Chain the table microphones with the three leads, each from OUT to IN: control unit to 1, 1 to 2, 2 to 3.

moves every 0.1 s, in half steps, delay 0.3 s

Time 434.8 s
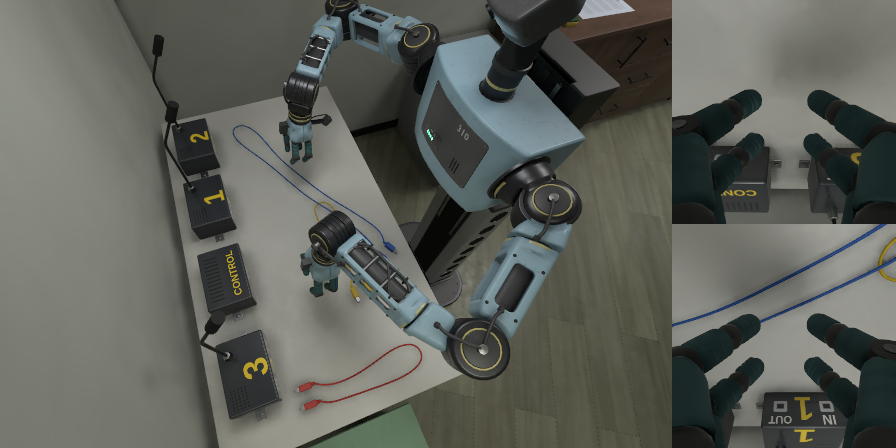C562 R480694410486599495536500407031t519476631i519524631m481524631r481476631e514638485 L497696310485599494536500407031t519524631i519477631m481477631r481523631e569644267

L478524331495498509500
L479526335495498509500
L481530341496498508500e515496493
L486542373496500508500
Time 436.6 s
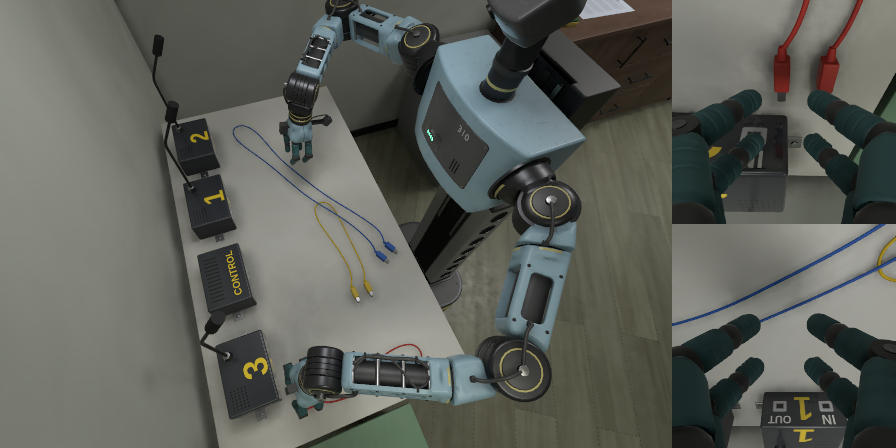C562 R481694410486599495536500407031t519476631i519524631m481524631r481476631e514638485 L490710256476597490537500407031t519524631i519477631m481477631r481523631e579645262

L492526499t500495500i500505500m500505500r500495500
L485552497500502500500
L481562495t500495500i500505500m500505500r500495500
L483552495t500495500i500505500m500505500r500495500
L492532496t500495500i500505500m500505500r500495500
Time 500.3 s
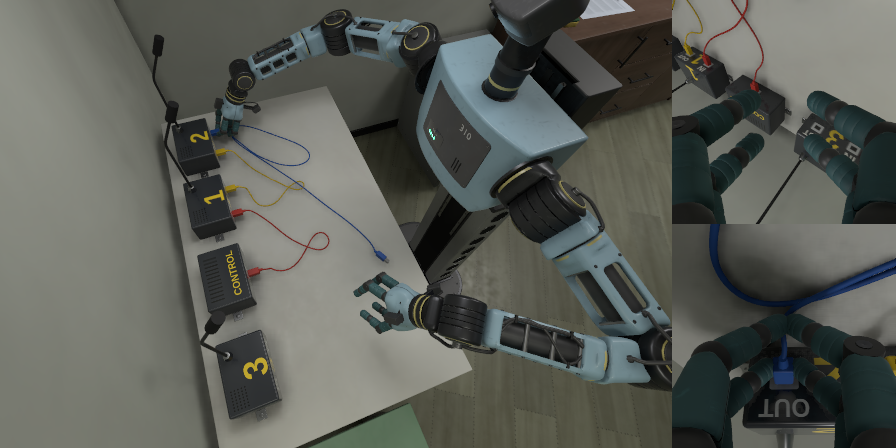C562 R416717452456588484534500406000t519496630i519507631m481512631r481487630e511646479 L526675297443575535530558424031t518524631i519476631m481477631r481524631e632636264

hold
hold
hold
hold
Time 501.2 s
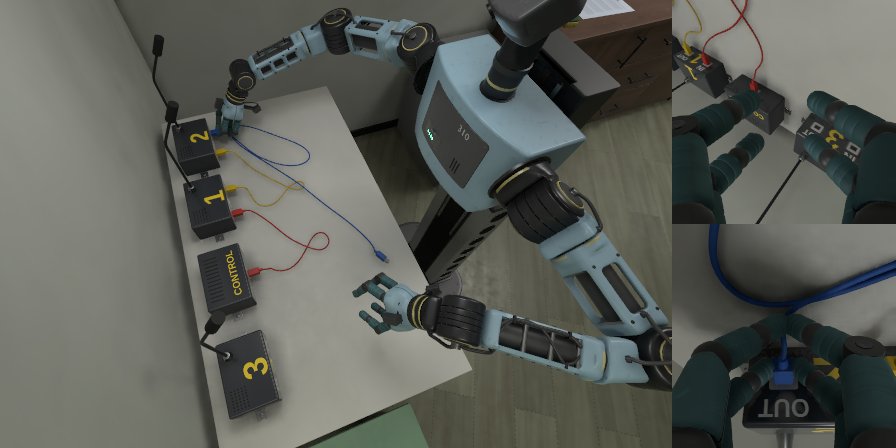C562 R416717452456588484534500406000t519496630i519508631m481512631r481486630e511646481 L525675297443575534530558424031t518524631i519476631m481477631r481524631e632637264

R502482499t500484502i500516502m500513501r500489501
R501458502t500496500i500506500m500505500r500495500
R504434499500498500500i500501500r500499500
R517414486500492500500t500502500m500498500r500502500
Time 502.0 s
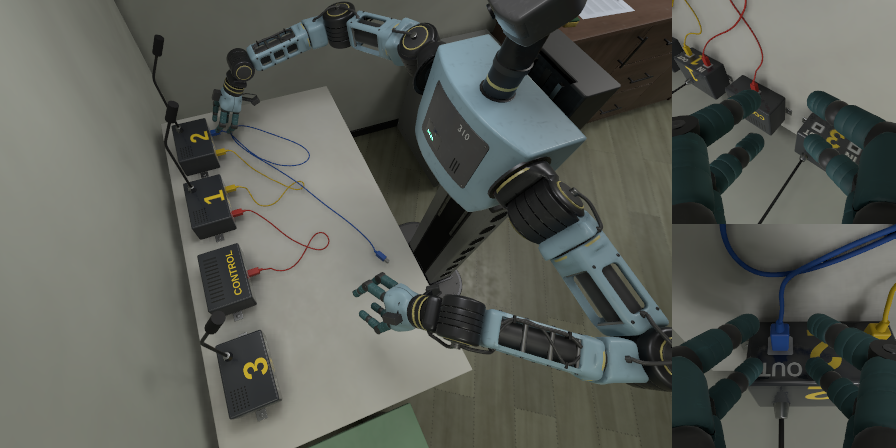C562 R418705450456588482537500407032t519476631i519524631m481524631r481476631e514641484 L525675297443575535529557423031t518524631i519476631m481477631r481524631e632637264

R626502392506442488500
R631506388507440489500
R630508387507440489500
R630508387508440491500
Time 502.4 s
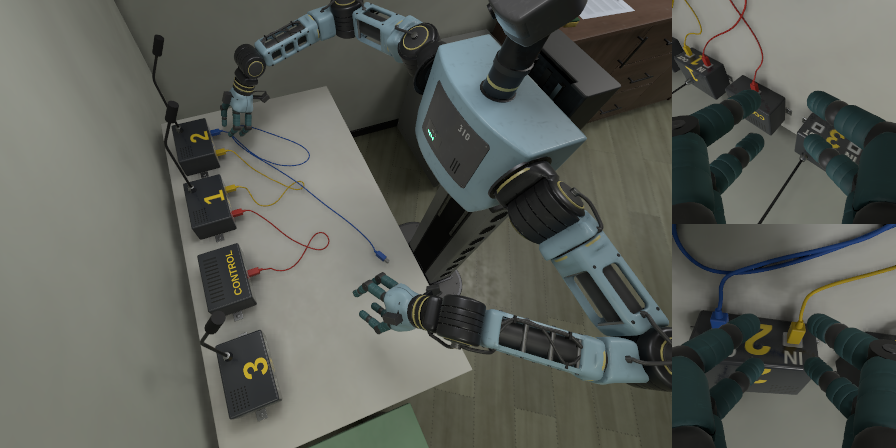C562 R434701436465590475560501420032t519476631i519524631m481523631r481476631e518638489 L525675297443575535529557423031t518524631i519476631m481477631r481524631e632636264

R630508387508440491500e487504490
R630506387508440491500
R630506387509440493500
R631506386509440493500
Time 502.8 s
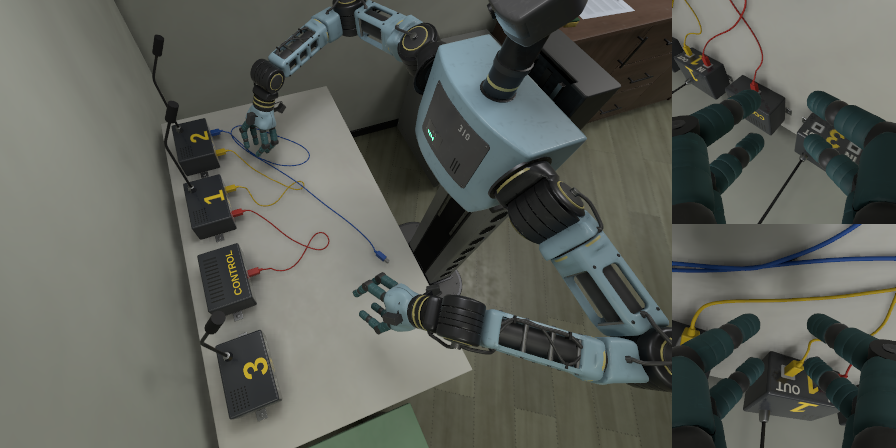C562 R455702418478593471582501443032t519476631i519524631m481523631r481476631e519638489 L525675297443575535529557423031t518524631i519476631m481477631r481524631e632636264

R631506386511440494500
R630506387509440495500
R630506387510442497500
R628506388510442497500
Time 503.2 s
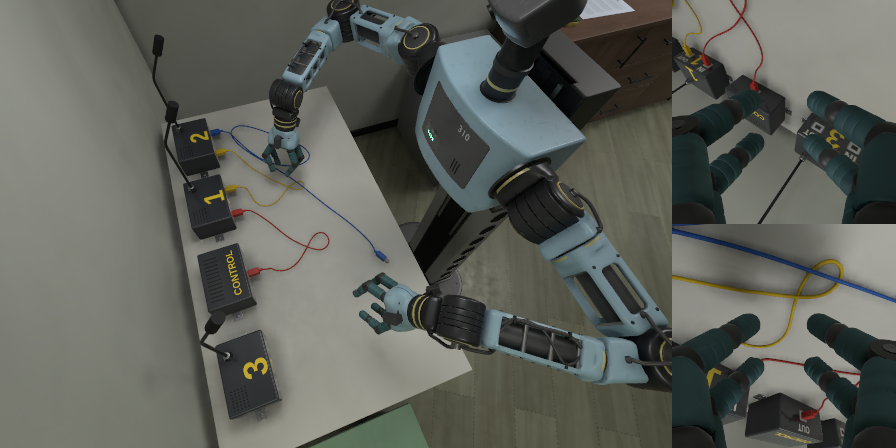C562 R475703400491595471596501472032t519476631i519524631m481523631r481476631e513641484 L525675297443575535529557423031t518524631i519476631m481477631r481524631e632637264

R628504388512442498500
R628504388510442500500e444540378
R628504388510442503500
R629506390510442503500
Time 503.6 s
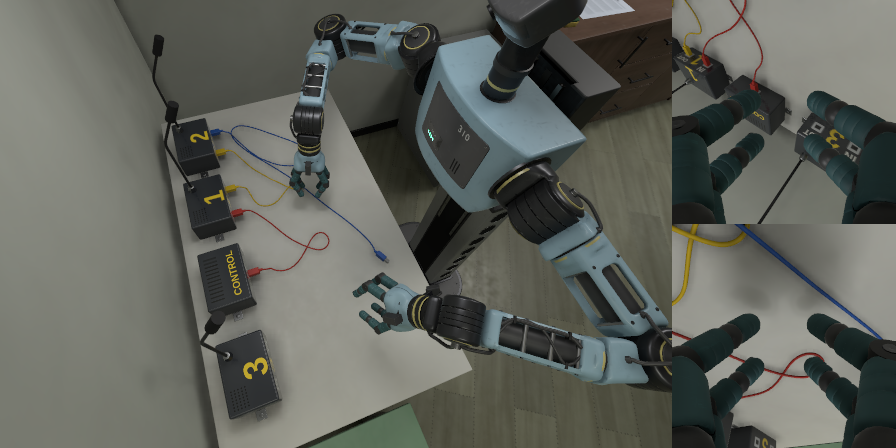C562 R496704382501597476600500505032t519476631i519524631m481523631r481476631e505649471 L525675297443575535529557423031t518524631i519476631m481477631r481524631e632637264

R629504390510442503500
R629504390510442503500
R628504388509442505500
R628508391508442507500
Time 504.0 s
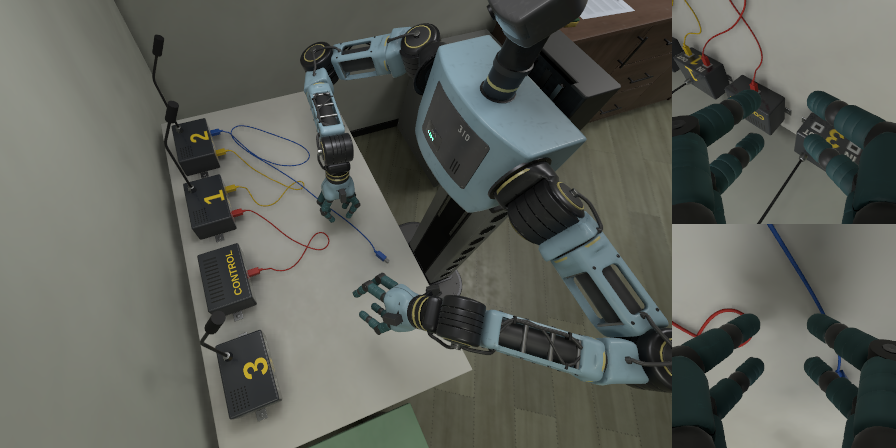C562 R517705364507598483593500536032t519476631i519524631m481523631r481476631e498655447 L525675296443575535529557423031t518524631i519476631m481477631r481524631e632637264

R622512396507444505500
R601528418504456505500
R572542443502468503500
R540538470
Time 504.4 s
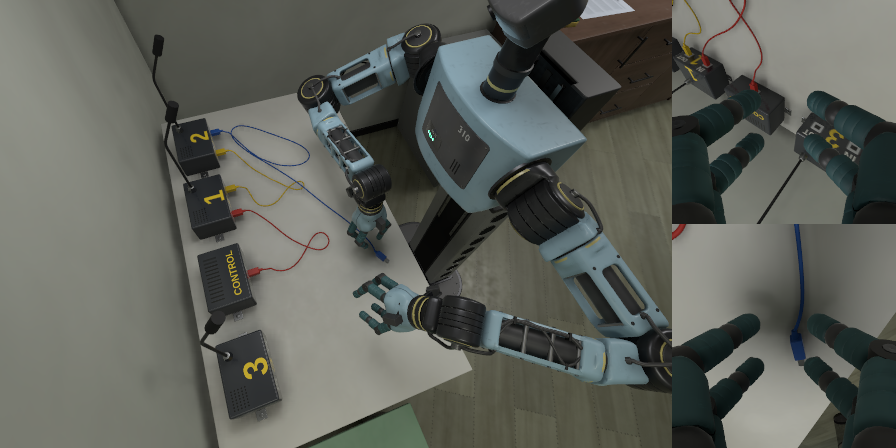C562 R537707346508599492577499564032t519476631i519524631m481523631r481476631e499657419 L526675296443575535529557423031t518524631i519476631m481477631r481524631e632637264

R518524488
R506510498
hold
hold
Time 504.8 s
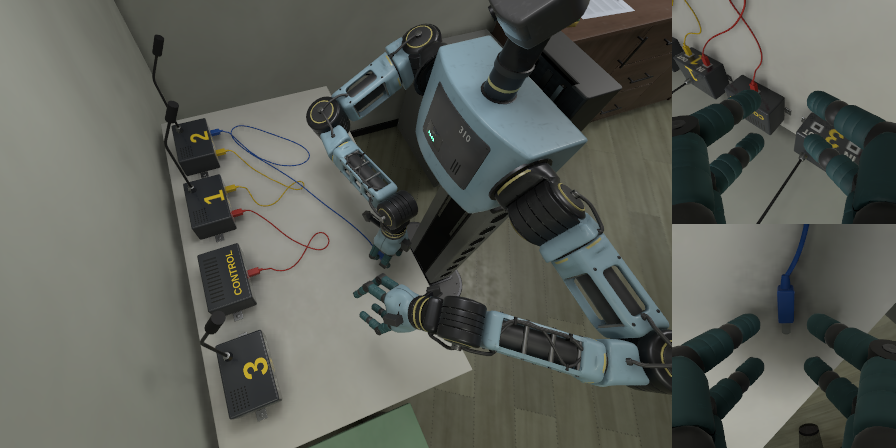C562 R546713338507600495567499574032t519476631i519524631m481523631r481476631e504659408 L526675296443575535529557423031t518524631i519476631m481477631r481524631e632637264

hold
hold
hold
R501498504 L501498507
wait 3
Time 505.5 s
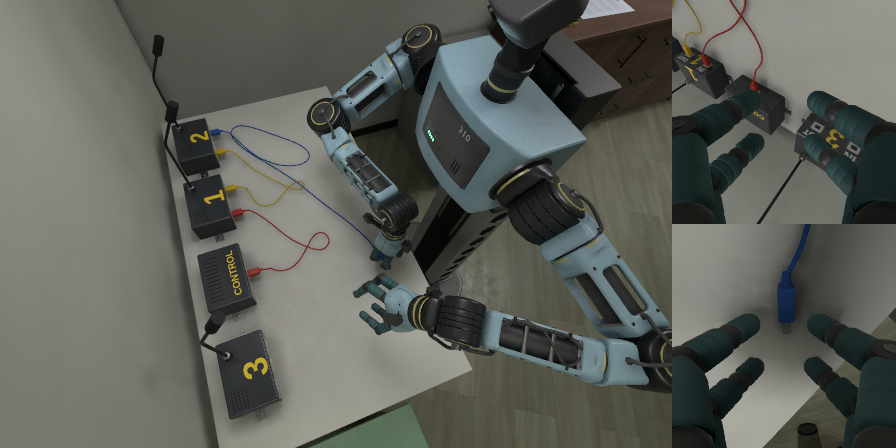C562 R546713338507600494567500574032t519476631i519524631m481523631r481476631e505659408 L526675296443575535529558423031t518524631i519476631m481477631r481524631e632637264

R500500503
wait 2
R506520501498500501500t500505500i500495500m500495500r500505500
R510538500
R512544498t500505500i500495500m500495500r500505500
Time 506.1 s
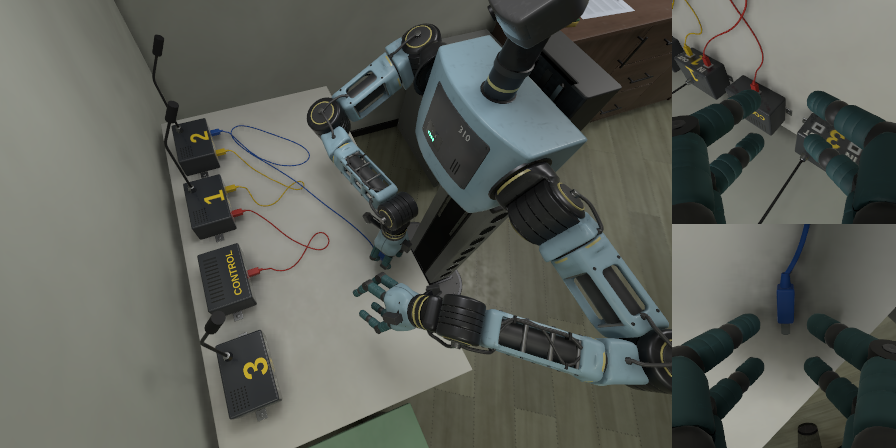C562 R546713338507600494567500574032t519476631i519524631m481523631r481476631e504659408 L525675297443575535529558423031t518524631i519476631m481477631r481524631e632636263

R509538498t500505500i500495500m500495500r500505500
R504524499t500505500i500495500m500495500r500505500
Rt500505500i500495500m500495500r500505500
Rt500505500i500495500m500495500r500505500
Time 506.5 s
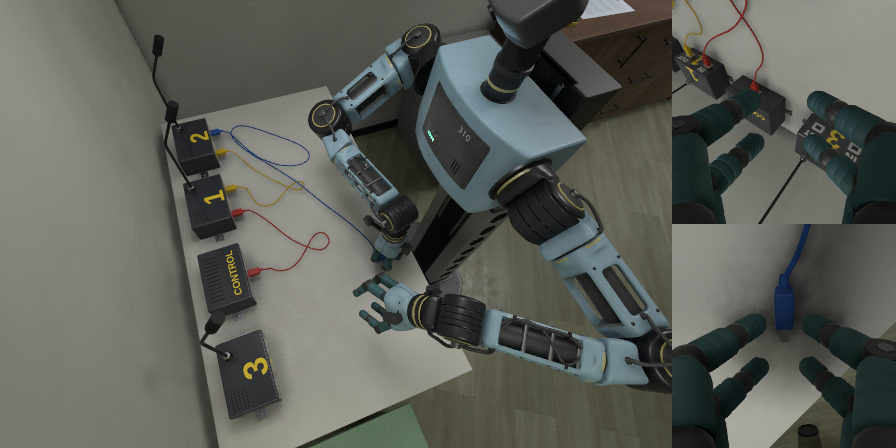C562 R547718338507600494567500574021t519481631i519519631m481519631r481481631e506662408 L526675297443575535529557423031t518524631i519476631m481477631r481524631e632636263

Rt500505500i500495500m500495500r500505500
Rt500500499i500501500m500495500r500505500
Rm500495500r500505500
Rt500500499i500500499m500495500r500505500
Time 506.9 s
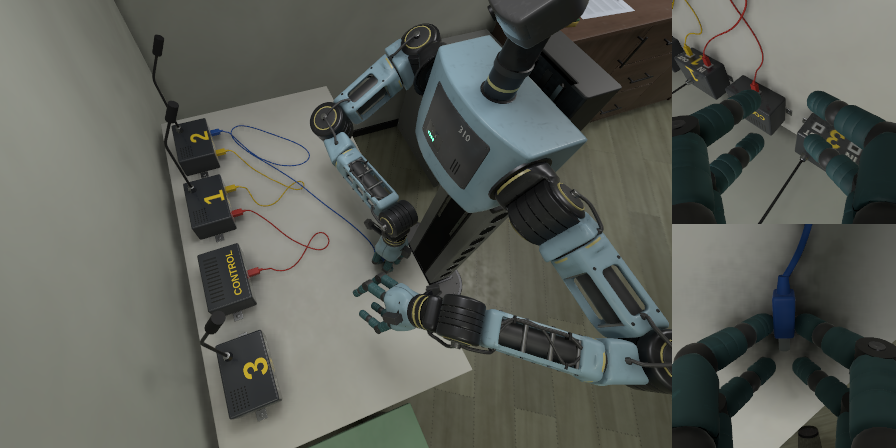C562 R547721338507600493567500574011t519487632i519514631m481513631r481487631e506662408 L525675297443575535529557423031t518524631i519476631m481477631r481524631e632636263

Rm500495500r500505500
Rt500509497i500485495m500487494r500513494
Rt500525486i500462475m500465473r500535473
Rt500537471i500450450m500454446r500546447
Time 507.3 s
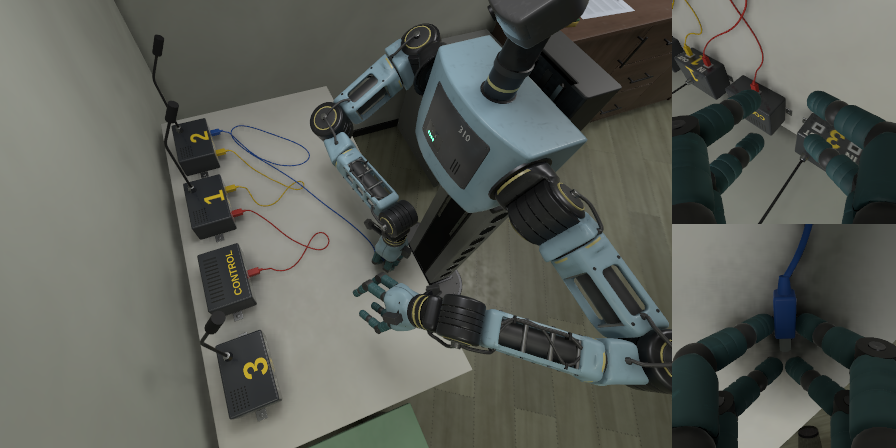C562 R547721338507600493567500574013t519486631i519515631m481507631r481492631e506662408 L525675297443575535529558423031t518524631i519476631m481477631r481524631e632636263

Rt500539467i500450443m500454439r500546440
R501496502i500450442m500454440 Lt501502500i500499500m500498500r500501500
R503494500501500502500t499537470
R502476499 Lt500501500
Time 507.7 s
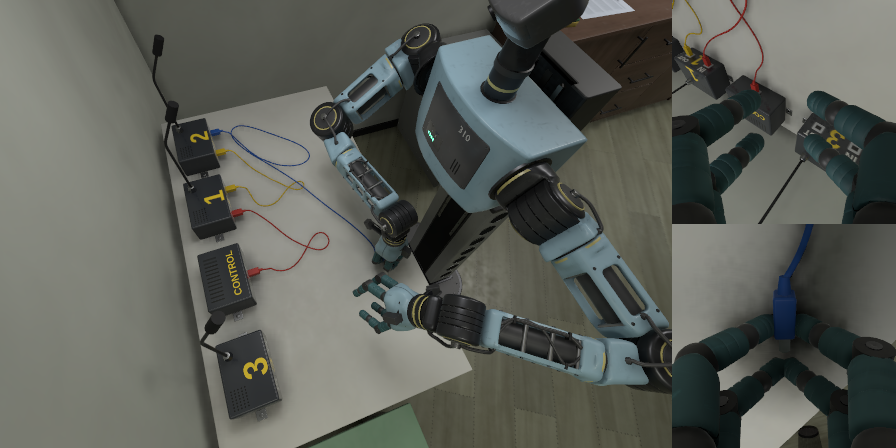C562 R547721338507600493567500574006t519490629i519512630m481504630r481496630e506662408 L525675297443575535529558423031t518524631i519476631m481477631r481524631e632636263

R500450500503502500500 Li500499500r500501500
R487428493506514495500
R465422482511536488500
R441434468518560478500
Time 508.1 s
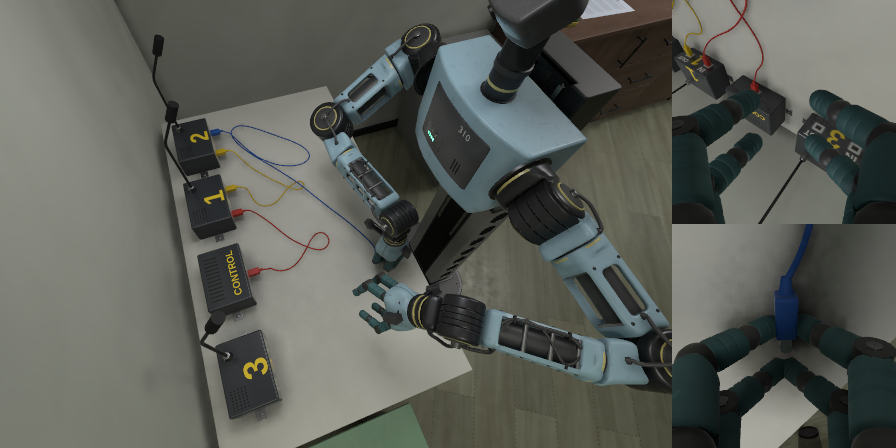C562 R547719337506600494567500574006t518490629i519512630m481504630r481496630e506661407 L525675297443575535529558423033t519525631i519476631m481475631r481524631e632636263

R422454457521580468500
R411472453520592461500
R405482451516598456500
R403486452510600454500
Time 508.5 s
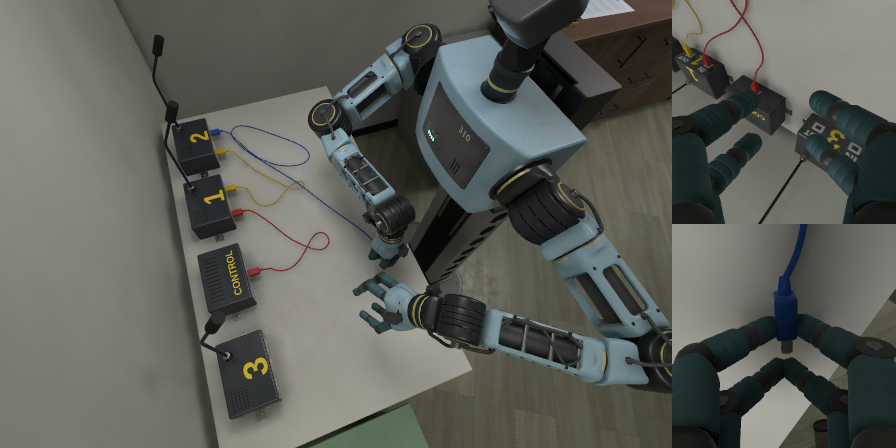C562 R542707334513599499581490558006t518490629i519512631m481504630r481496630e505658405 L526675297443575535529558423034t518525631i519475631m481475631r481525631e632636263

R403486452504600453500
R403488455497600454500t501536471i500450440
R403488455490602455500
R403488455482602458500 L493510508
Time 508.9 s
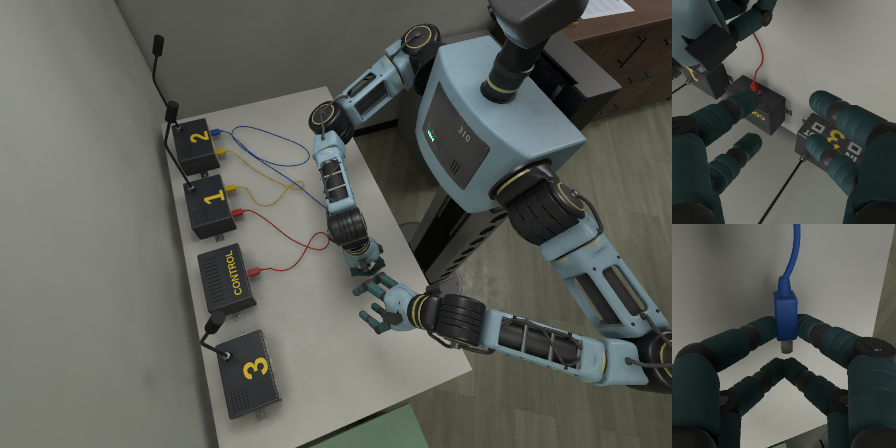C562 R527704325536593495593465507006t518490629i519512631m481504630r481496630e506659405 L525675297443575535529557423034t518525631i519475631m481475631r481525631e632637264

R404488456476602460500e499532550 L480528516
R407488457471600464500 L457554526497498500500
R408488455467600468500 L439580539
R416490459464592475500 L432590543
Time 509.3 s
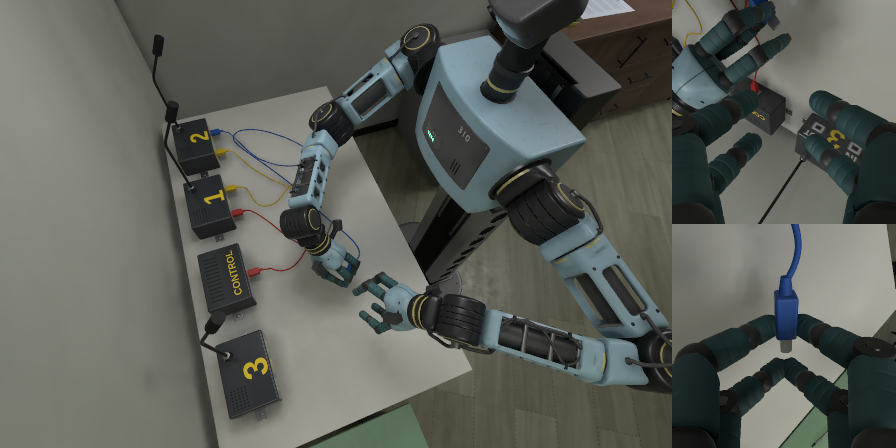C562 R512702317548581466572442462006t519490629i519512630m481504630r481496630e506664410 L525676297443575535529558423034t518525631i519475631m481475631r481525631e630636263

R430490466468578482500e516538536 L438586544500500500500e385476474
R451492477474556490500e516534530 L456564535
R474494487483534495500 L476536524
L490514513
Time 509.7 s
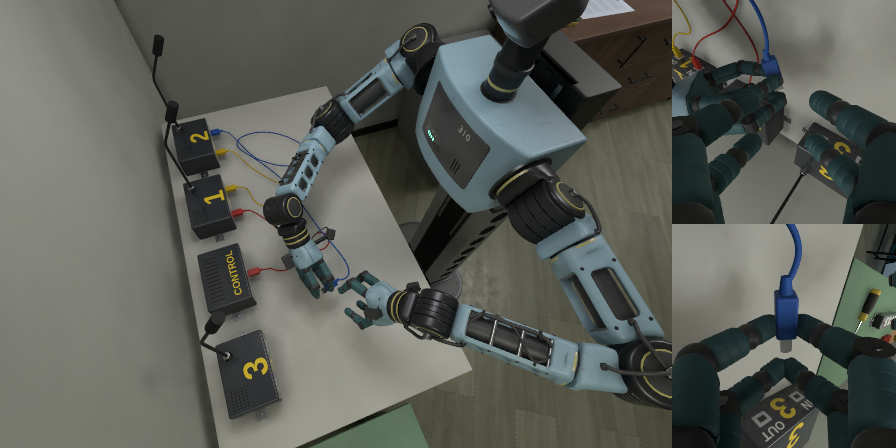C562 R497700308533565432534424445006t519490629i519512630m481504630r481496630e508670418 L515688302443575533530556423034t518525631i519475631m481475631r481525631e614628257

hold
hold
L500500503
hold
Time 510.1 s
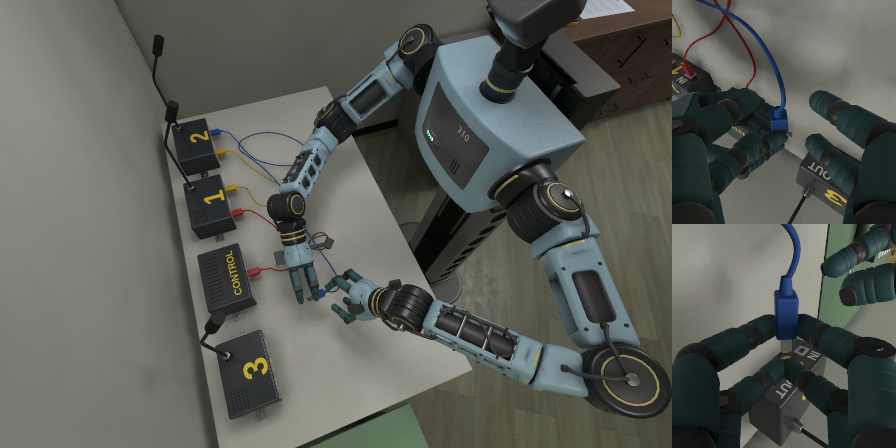C562 R492699306521558421521418446006t519490629i519512630m481504630r481496630e509673420 L511694306443575534530557423034t518525631i519475631m481475631r481525631e608629256

hold
hold
hold
Rt499536472i500450439
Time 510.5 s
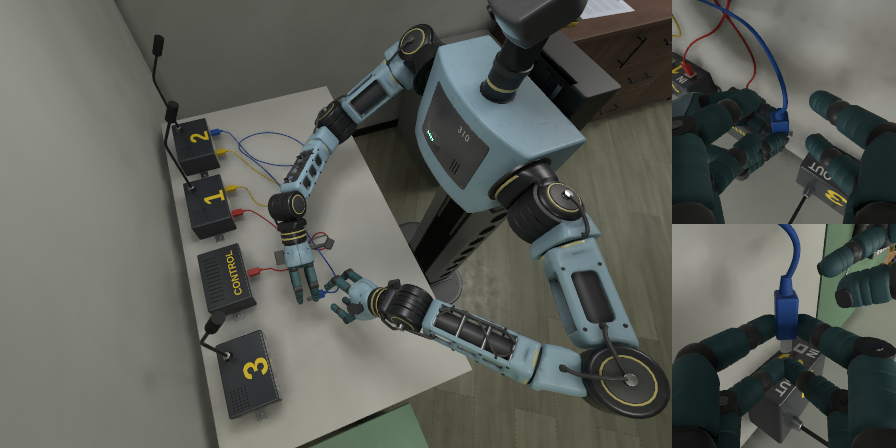C562 R492699306521557421521418446006t519490629i519512630m481504630r481496630e509673420 L511695306443575534530557423034t518525631i519475631m481475631r481525631e608629256

hold
L501500504503500500500t500495500i500505500m500505500r500496500
L498504504508500501500
L493508508512500503500t500495500m500505500r500496500
L486516511515500503500t500495500i500505500m500505500r500496500
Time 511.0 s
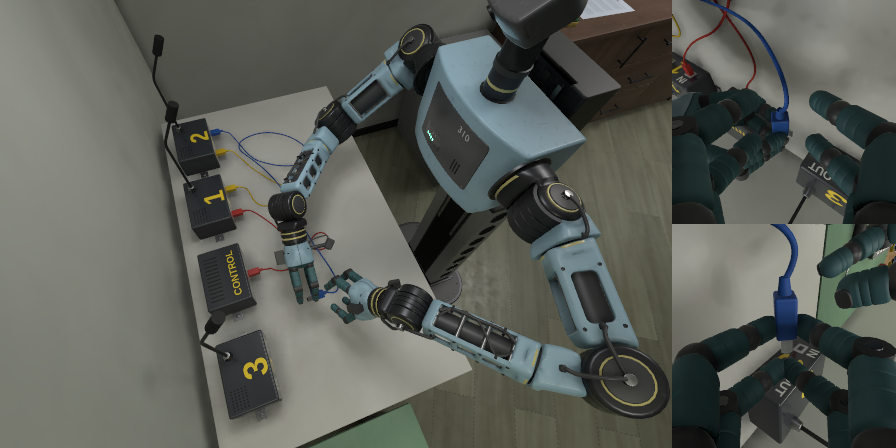C562 R492699306521557421521418446006t518490629i519512630m481504630r481496630e509673420 L511695306443575534530557423032t518524631i519476631m481476631r481524631e608629256

L480522516514500504500t500495500i500504500m500505500r500496500
L475528520t500495500i500504500m500505500r500496500e455500498
L476528521t500495500i500504500m500505500r500496500e453498499
R501498504 L484518515t500495500i500504500m500505500r500496500
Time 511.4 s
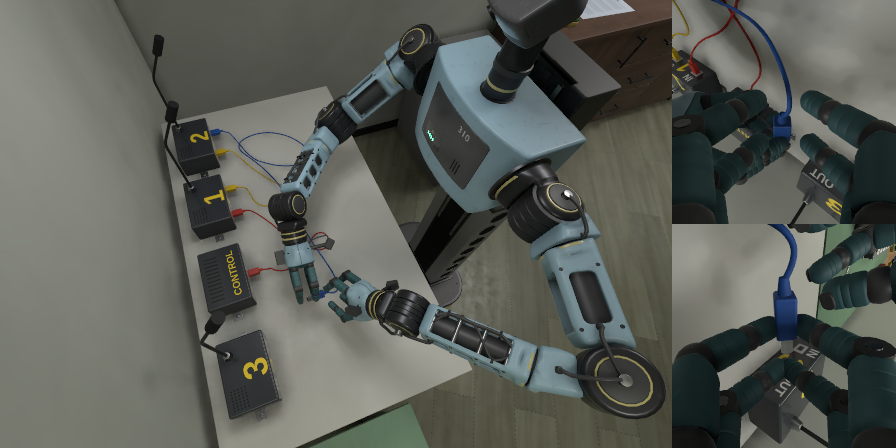C562 R492699306521557421521418446006t518490629i519512630m481504630r481496630e510673420 L509697307442571540529563428019t518517631i519482631m481482631r481519631e606630256

Lt500495500i500504500m500505500r500496500
Lt500495500i500504500m500499500r500501500
Rt501536473 Lt500495500i500504500m500499499
Lt500495500i500504500m500500499
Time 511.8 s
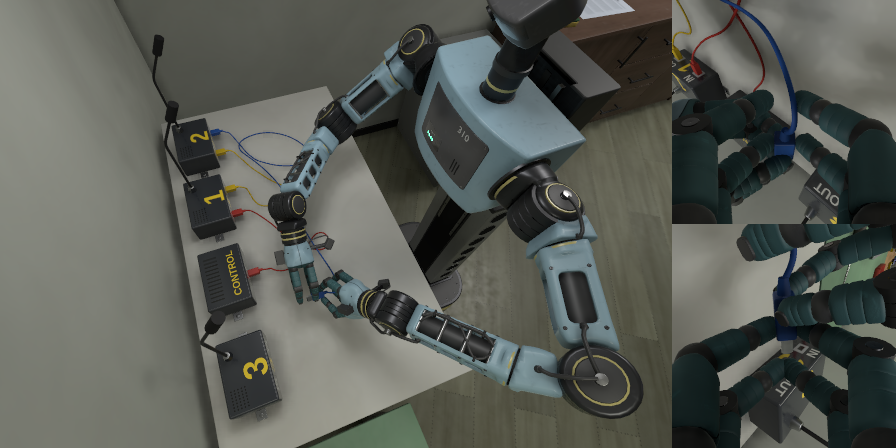C562 R492699306521557421521418446006t518490629i519512630m481504630r481496630e509673421 L505700309442570541528565429009t518511631i519486631m481486632r481516631e600630256

Lt500495500i500504500
Lt500495500i500504500
Lt500495500i500505500
Li500506500
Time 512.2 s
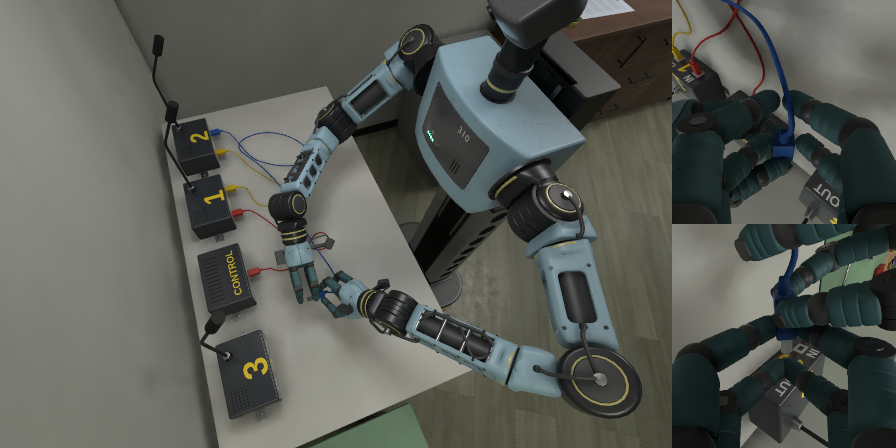C562 R492699306521557421521418446006t519490629i519512630m481504630r481496630e509673421 L505701309441570541528565429000t518505631i519490631m481484631r481517631e600630256

Rt500533477i499451446m500455448r500544449 Li500507499
Rt500517492i499470482m500473482r500527482 Li500508499
R501496504t500499500i500501500m500501500r500499500 Lt500495497i500507497m500503499r500497499
R499496506t500498500i500503500m500503500r500497500 Lt500482490i500526485m500523490r500478491
R499492508t500496500i500504500m500504500r500496500 Lt500468476i500544462m500542470r500458471
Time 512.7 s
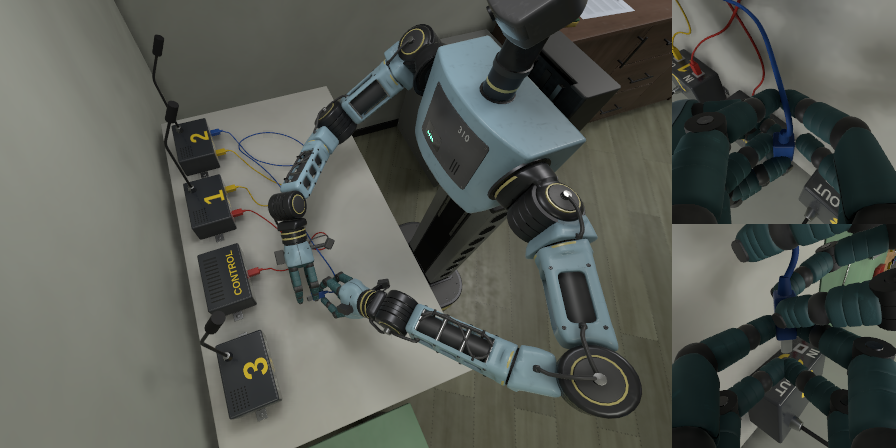C562 R492699306521557421521418446006t519490629i519512630m481504630r481496630e509673421 L505700309441570541528565429000t518504633i519491633m481484631r481517631e600630256

R496482524t500488501i500510500m500515500r500485500 Lt500459460i500551435m500551445r500450447
R490468546t500487501i500511499m500515500 Lt501459459i500550433m500550443r500450445
R484462576511500504500t500493501i500506500r500488500 L498502481491500495500t501461460
R479464606526500510500i500501500m500506500r500494500 L495508453477500490500t501461462
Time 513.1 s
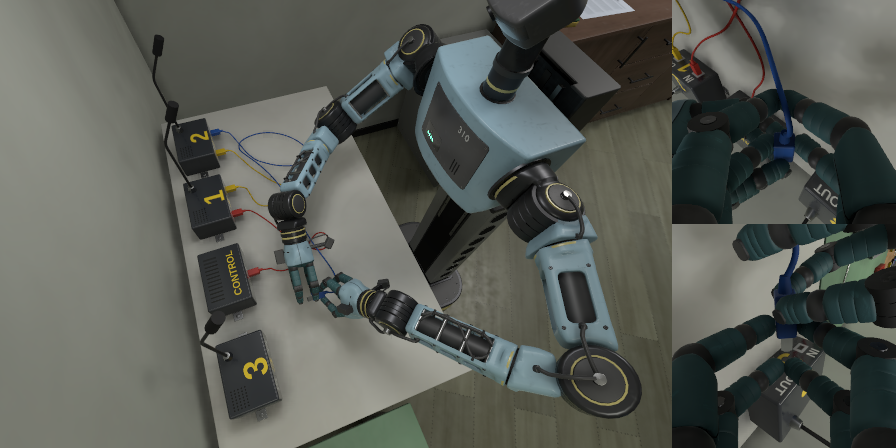C562 R492698306521557421521418446015t519486629i519517631m481509631r481491630e509673422 L505701309442570541528565429000t518502631i519493632m481487630r481514630e600630256

R477474628543500519500 L491516418461502483500t500462463
R476486644558500525500m500502500 L488522392447502478500i500551432
R475496652569500529500r500499500 L486526373440502476500
R476502657576502532500 L487528365434502475500e455482505
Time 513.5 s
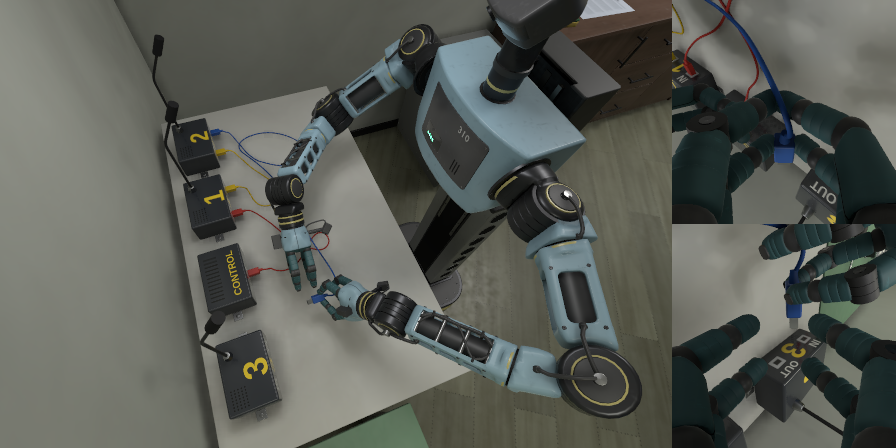C562 R489693319519564425523423440032t519476631i519524631m481522631r481478631e505670432 L505702305444574536530559425000t519500629i519492633m481488630r481513630e599629256

R475504658577502533500 L484532367434500478500e453494505
R476506657576502534500 L481540377438500483500
R478506643570502531500 L477550401452500487500
R481504620560502527500 L472558430467500491500
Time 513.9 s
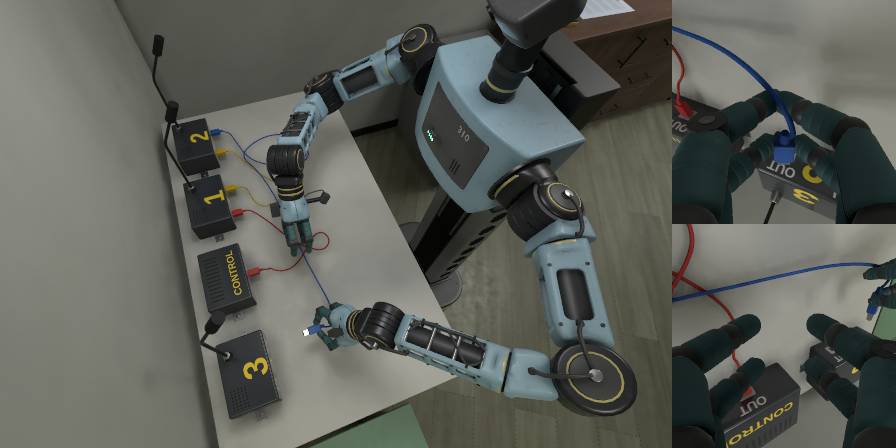C562 R485693343506588453533454418031t519476631i519523631m481524631r481477631e500661442 L503706285455589511534528410000t518500629i519492633m481488630r481513630e594627256

R488502584543502519500 L476550460481500495500
R493500549
L493512495
hold
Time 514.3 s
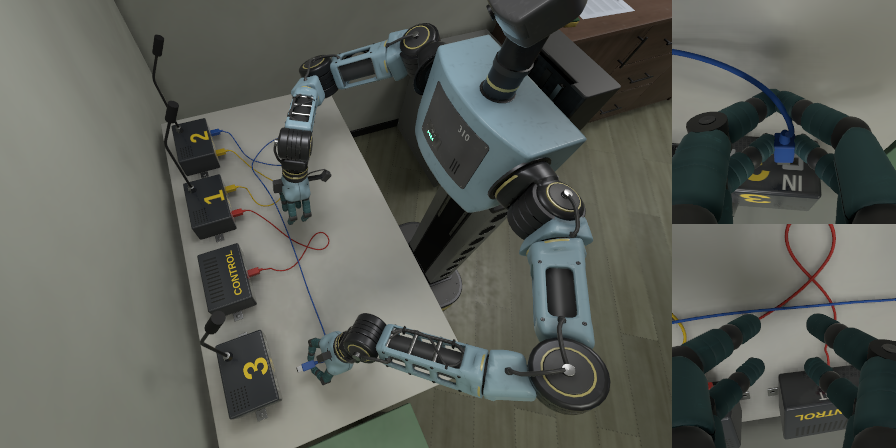C562 R481694365489599487536491407031t519476631i519523631m481524631r481477631e497655447 L499715268462592489535503406000t518500629i519492633m481488630r481513630e585629258

hold
hold
L486498496502500499500
L470496491503498495500
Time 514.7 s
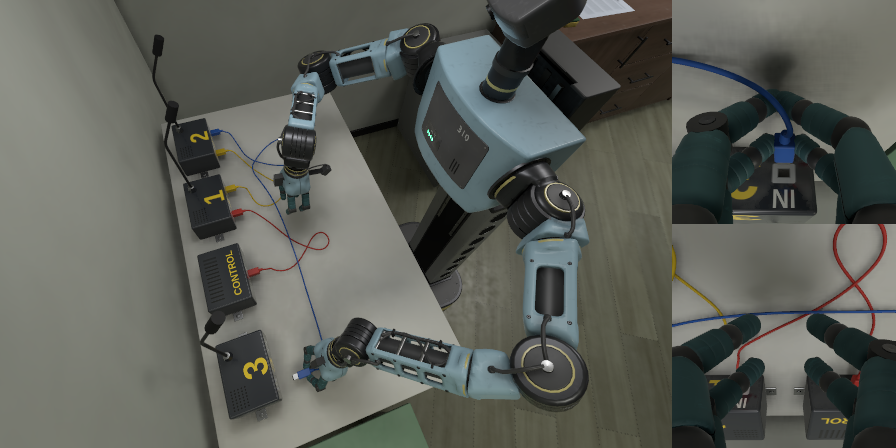C562 R480694369486599494536500407031t519477631i519523631m481524631r481477631e497654447 L498718267462591486535500406000t518500629i519492633m481488630r481513630e584629258

L456494486
L449494484
L452496485
L460498485
